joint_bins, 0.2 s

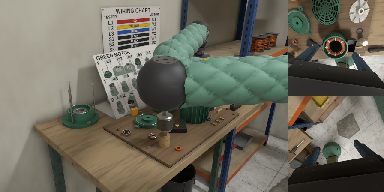R joints 87 53 -61 112 -82 115 -119, 687 -277 1133, 0 0 -100, 0 -100 0, 110. L joints 84 86 -77 127 94 -96 51, 551 480 973, 0 0 -100, 17 -98 0, 110. Torso joints 582. Base. Camera -284 963 1296, 88 -28 -38, -30 -95 0

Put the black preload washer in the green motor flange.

128 128 128 128 128 128 128 255 128 128 128 128 128 128 128 255 128 131 129 125
